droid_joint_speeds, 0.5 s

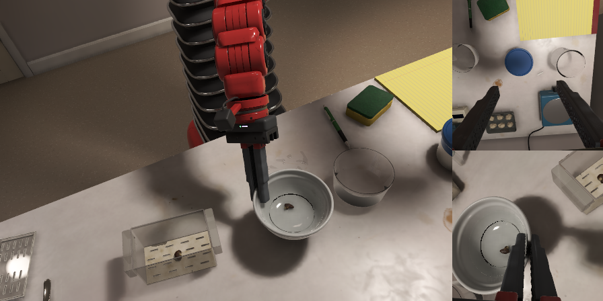R joints 22 5 -26 24 -48 -25 -155, 664 -229 81, 55 -17 -82, -70 -63 -34, 7. L joints 32 37 -17 2 12 -38 5, 700 223 349, 0 0 -100, 0 100 0, 80. Torso joints 719. Camera 989 -363 619, -63 17 -76, 38 92 -11

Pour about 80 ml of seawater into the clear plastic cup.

[-0.11, 0.03, 0.00, 0.05, -0.05, -0.07, -0.04, 1.00, 0.00, 0.00, 0.00, 0.00, 0.00, 0.00, 0.00, 0.00, 0.000]
